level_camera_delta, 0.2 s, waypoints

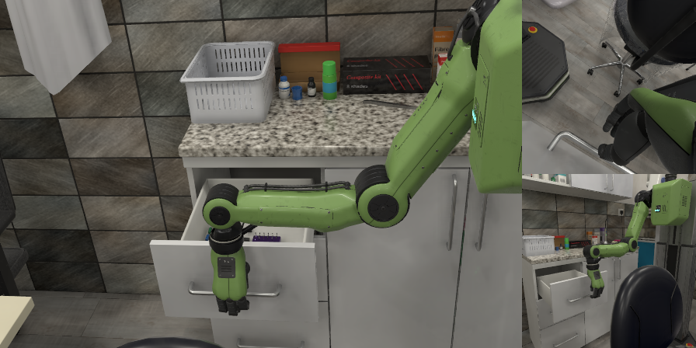R -105 840 944, 8 86 50, -12 51 -85, 20, tips 15 29 124, 21 64 125, 4 64 125, -13 65 122. Camera 943, -4 51 86, 100 8 0

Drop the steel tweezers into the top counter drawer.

R498486489498500499501t500500500i500501500m499500500r500500500
